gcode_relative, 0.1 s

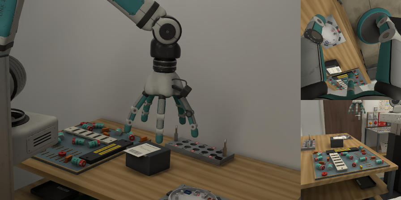R 236 -379 283, 0 0 -100, 0 100 0, 158, tips 0 -90 147, 85 -28 147, 53 73 147, -53 73 147, -85 -28 147. Base. Camera -792 -772 644, 89 37 -26, 39 -92 4

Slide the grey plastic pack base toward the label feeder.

G91 G1 X0.3 Y-0.9 Z-0.4 A0.1 B0.1 C0.0 S158.1
M100 (base) 12.1 -9.5 -1.1
